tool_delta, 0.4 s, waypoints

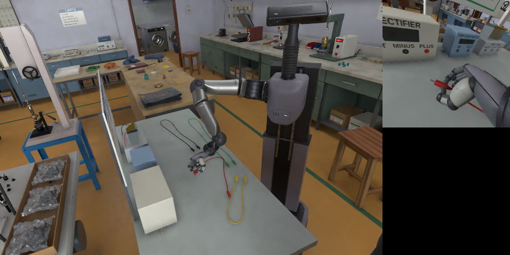R -52 735 855, -19 84 -51, -91 5 42, 2, tips 14 27 90, 17 46 92, 5 38 53, -8 35 48. Base. Camera 1606, -5 49 87, 100 10 0

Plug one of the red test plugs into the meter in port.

R476614482476502544498t501506497i500494497m500500500r500501499 B500500500
